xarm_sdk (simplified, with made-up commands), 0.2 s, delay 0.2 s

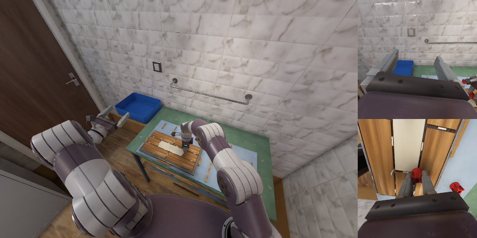R 496 60 69, 0 0 -100, 100 9 0, 26. L 443 431 400, 98 -16 7, -14 -97 -21, 94. Base. Camera 24 18 826, 70 14 -70, 19 -98 0
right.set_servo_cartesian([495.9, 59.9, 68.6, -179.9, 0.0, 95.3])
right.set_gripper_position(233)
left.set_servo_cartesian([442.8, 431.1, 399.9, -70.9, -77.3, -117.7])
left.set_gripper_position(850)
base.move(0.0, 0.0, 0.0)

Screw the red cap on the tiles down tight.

right.set_servo_cartesian([494.4, 60.4, 67.6, -179.9, 0.0, 49.9])
right.set_gripper_position(404)
left.set_servo_cartesian([442.3, 431.2, 400.0, -70.7, -77.2, -117.9])
base.move(0.1, 0.0, 0.0)
